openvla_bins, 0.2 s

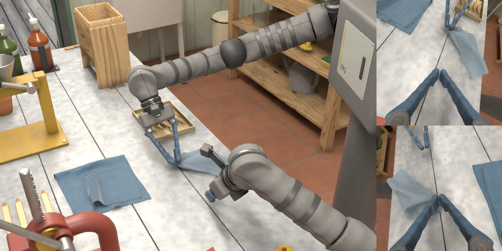R -41 101 1322, 38 93 4, -89 37 -27, 1. L 66 182 1176, -26 37 89, 78 -47 42, 2. Camera 1701, -3 -83 -55

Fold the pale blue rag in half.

128 128 128 128 128 128 0 138 105 136 121 109 115 76
